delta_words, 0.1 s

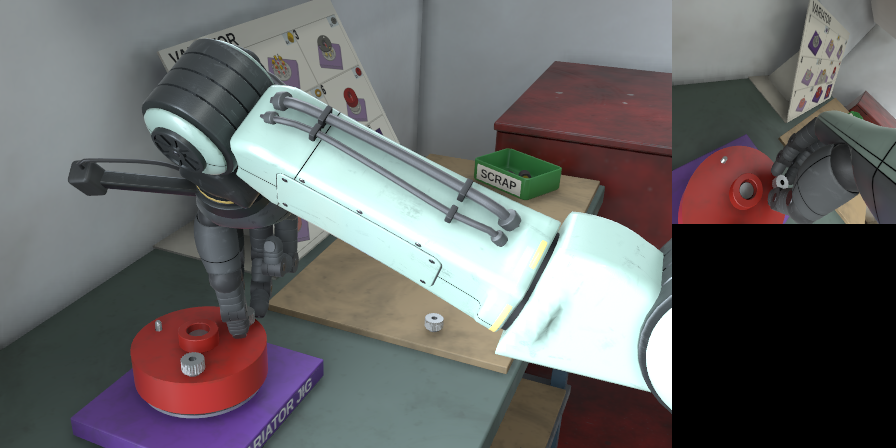R -87 384 621, 1 100 0, 10 0 99, 15, tips 20 40 149, 31 73 150, 8 75 150, -13 50 71. Camera 1278, 0 43 90, 100 0 0

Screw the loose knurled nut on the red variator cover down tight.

R right 1 ccw 20 open 5t500498500i500503500m500503500r500500500
